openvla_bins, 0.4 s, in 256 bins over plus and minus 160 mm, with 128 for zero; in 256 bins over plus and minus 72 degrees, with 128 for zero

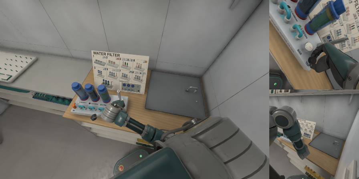R -98 150 705, 24 60 76, -20 -74 64, 21, tips 15 29 124, 24 64 125, 6 66 124, -10 43 56, -22 42 51. Base. Head -27 56. Camera 739, 0 -56 -83

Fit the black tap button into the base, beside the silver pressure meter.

128 127 125 127 127 127 17 128 128 128 128 128 128 128 128 128 128 128 128 128 128 128 128 128 128 128 128
